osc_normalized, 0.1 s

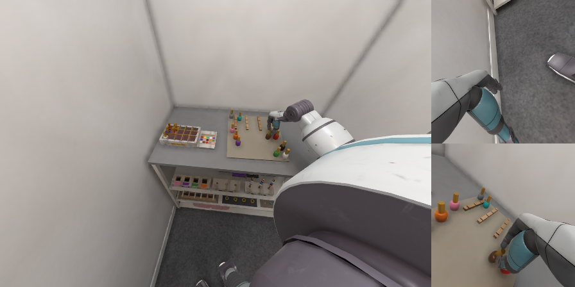R 478 -672 930, 0 0 -100, 91 -41 0, 10, tips 22 36 153, 24 79 155, 9 54 93. L 78 366 272, -48 25 -84, -85 9 51, 119, tips 22 14 152, 30 -130 154, 6 -130 154. Base. Head -32 49. Camera 102 -41 1540, 56 -35 -75, -52 -85 0

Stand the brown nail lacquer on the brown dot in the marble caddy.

[0.000, 0.000, 0.000, 0.000, 0.000, 0.000, 0.93, 0.000, 0.006, 0.000, 0.002, -0.010, 0.000, 0.000, 0.000, 0.000, 0.000, 0.000, 0.000, 0.000, 0.000, 0.000, -1.00, 0.000, 0.000, 0.000, 0.000, 0.000, 0.000, 0.000, 0.000, 0.000, 0.000, 0.000, 0.000, 0.000, 0.000]
